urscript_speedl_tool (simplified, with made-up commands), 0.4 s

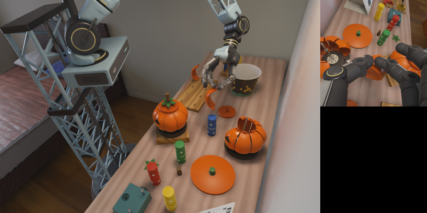R 183 530 743, -42 64 -65, -90 -22 37, 0, tips 0 -12 175, 30 51 178, 0 11 175, -30 50 178. Base. Camera 818, -9 64 77, 99 14 0

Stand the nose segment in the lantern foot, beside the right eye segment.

speedl(in_tool([0.006, -0.208, 0.190, 0.08, 0.01, -0.05]), a=5)
rq_move(255)
set_thumb([0.000, 0.000, 0.000])
set_index([0.000, 0.000, 0.000])
set_middle([0.000, 0.000, 0.000])
set_ring([0.000, 0.000, 0.000])
set_base([0.000, 0.000, 0.000])
